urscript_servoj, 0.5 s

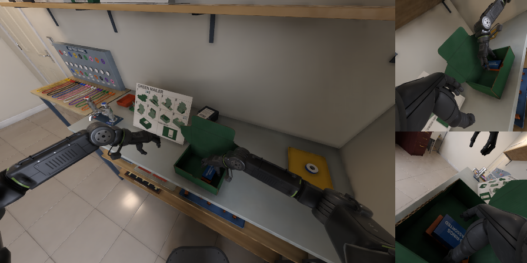R joints 36 40 -62 104 53 -48 -5, 467 -67 48, 3 5 -100, 53 84 6, 81, tips 12 -8 104, 20 86 105, 6 87 105, -8 34 55, -18 33 48. L joints 46 65 -53 112 89 -48 -23, 490 200 192, 10 -14 -99, -53 83 -17, 48, tips 13 -9 104, 18 -70 105, 3 -70 105, -11 -71 102, -23 -72 92. Torso joints 841. Base. Head 0 45. Camera 135 0 654, 71 0 -71, 0 -100 0
servoj([0.6299, 0.6948, -1.0767, 1.8105, 0.9242, -0.8453, -0.0851]) # right
rq_move(0) # right
set_thumb([0.012, -0.008, 0.104]) # right
set_index([0.020, 0.086, 0.105]) # right
set_middle([0.006, 0.087, 0.105]) # right
set_ring([-0.008, 0.034, 0.055]) # right
set_little([-0.018, 0.033, 0.048]) # right
servoj([0.7961, 1.1358, -0.9250, 1.9499, 1.5498, -0.8340, -0.4075]) # left
rq_move(102) # left
set_thumb([0.013, -0.009, 0.104]) # left
set_index([0.018, -0.070, 0.105]) # left
set_middle([0.003, -0.070, 0.105]) # left
set_ring([-0.011, -0.071, 0.102]) # left
set_little([-0.023, -0.072, 0.092]) # left
set_torso([0.841])
set_base([0.000, 0.000, 0.0000])
set_head([-0.0047, 0.7830])

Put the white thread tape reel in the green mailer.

servoj([0.6164, 0.8936, -0.9713, 2.1080, 0.9102, -0.9628, 0.1295]) # right
set_index([0.020, 0.087, 0.105]) # right
set_middle([0.006, 0.087, 0.106]) # right
set_ring([-0.008, 0.034, 0.056]) # right
set_little([-0.017, 0.033, 0.049]) # right
servoj([0.7962, 1.1368, -0.9250, 1.9529, 1.5478, -0.8337, -0.4046]) # left
set_thumb([0.013, -0.008, 0.104]) # left
set_index([0.017, -0.069, 0.105]) # left
set_middle([0.004, -0.070, 0.105]) # left
set_ring([-0.011, -0.070, 0.102]) # left
set_little([-0.023, -0.072, 0.091]) # left
